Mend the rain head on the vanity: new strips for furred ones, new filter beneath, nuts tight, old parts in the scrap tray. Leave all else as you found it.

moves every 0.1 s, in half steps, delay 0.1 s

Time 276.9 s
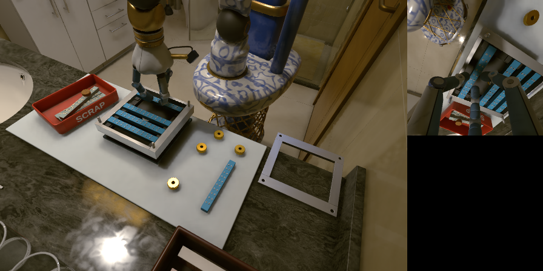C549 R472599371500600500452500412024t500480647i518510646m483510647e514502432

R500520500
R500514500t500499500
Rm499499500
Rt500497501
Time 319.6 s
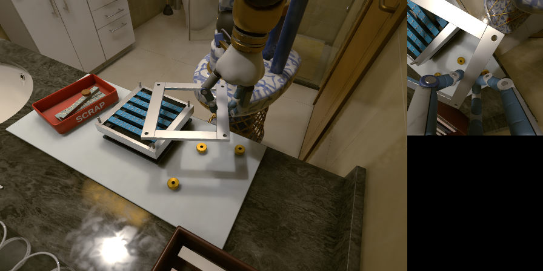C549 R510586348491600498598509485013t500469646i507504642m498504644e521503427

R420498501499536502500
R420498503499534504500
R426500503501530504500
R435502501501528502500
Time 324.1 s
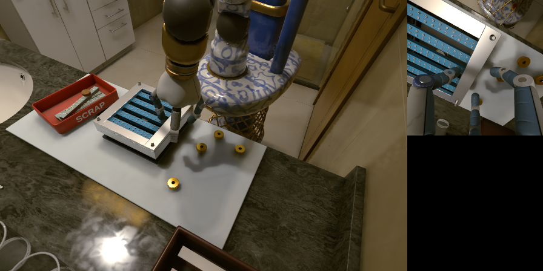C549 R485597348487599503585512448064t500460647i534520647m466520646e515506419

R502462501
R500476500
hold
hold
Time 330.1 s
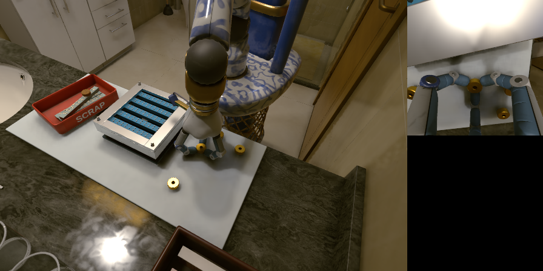C549 R500617342499600500594501534022t500480633i516509634m483510633e512510410

Rt500502497i494497496m506497496
Rt500502497i493496496m507496496
hold
Rm505497497
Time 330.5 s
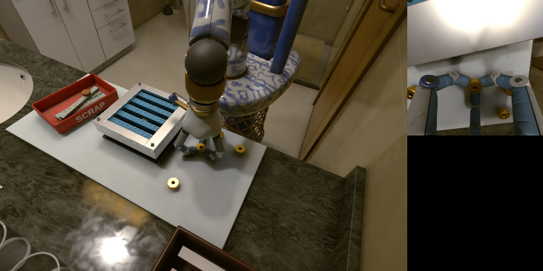C549 R500617342499600500594501534021t500481632i516509633m484509632e512510410

hold
Ri495498497
R500494500
R500470500
R497442503
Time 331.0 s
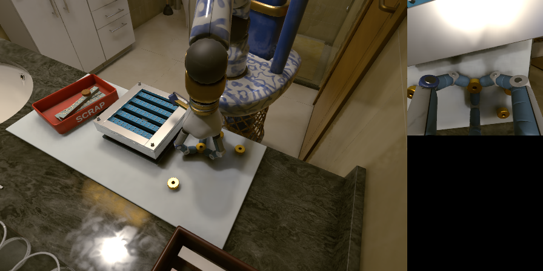C549 R500614342499600500594501534021t500481632i515508632m484509632e512510411

R485416514500498500500
R470404529501496498500
R443424556501494498500
R419456580502492501500
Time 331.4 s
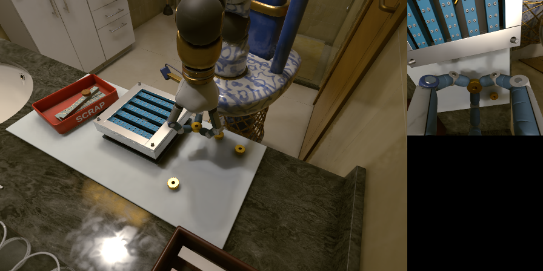C549 R494597349500600499593500536021t500481632i515508632m484509632e514505422

R407478593502492501500
R405490594502492501500
R405496594502492501500
R408498591502494501500
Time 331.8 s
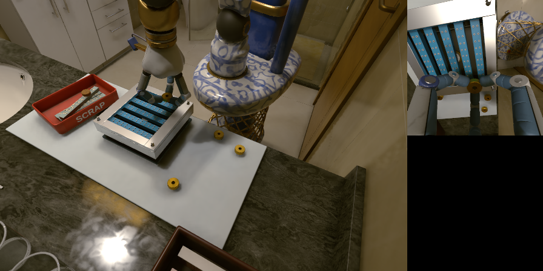C549 R477594366500600499591500541021t500481632i515508632m484509632e514502431

R419498580502494501500
R432498567502494501500
R449498551502496501500
R463498539
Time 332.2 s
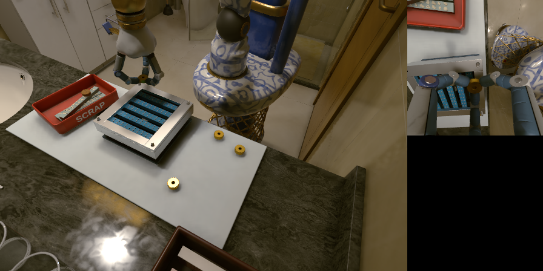C549 R461594382501600500589499545021t500481632i515508632m484509632e513502436

R482498520500498500500
R494500507
R498500499501500502500
R500500500
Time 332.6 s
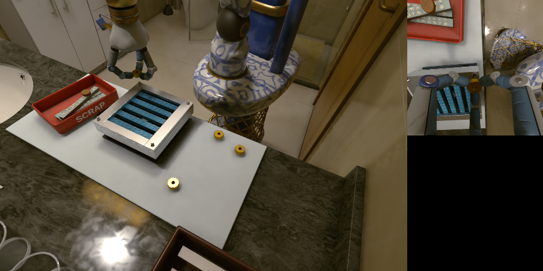C549 R457594386501600500589499546021t500481632i515508632m484509632e513502437

hold
hold
R502500501
R504504501
R502516501
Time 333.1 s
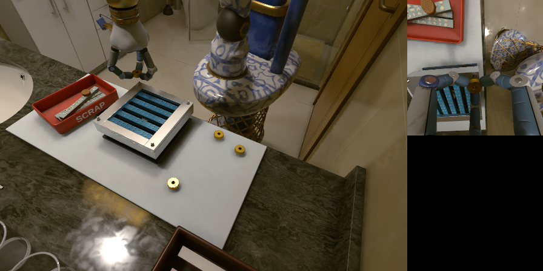C549 R457594386500600500589500546021t500481632i515508632m484509632e513501437

R500526500
R500524500
R500514500500508500500
R500506500500548500500
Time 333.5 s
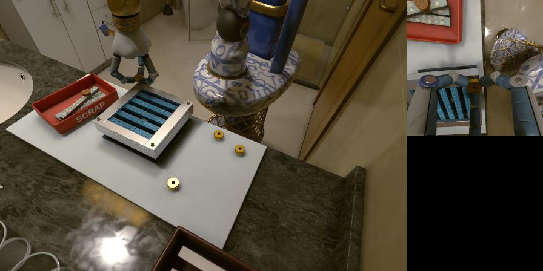C549 R458598386500600500589500545021t500481632i515508632m484509632e512502436

R502502501498592499500
R502500501498614499500
R500498500501618498500
R501500498501618498500
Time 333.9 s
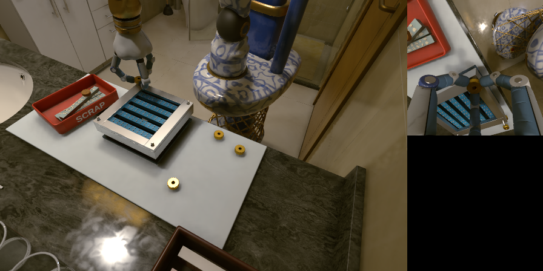C549 R458599386500600500598500481021t500481632i515508632m484509632e512502436

R501500498500620500500
R501500498500620500500
R499500498500618500500
R498500499500618500500
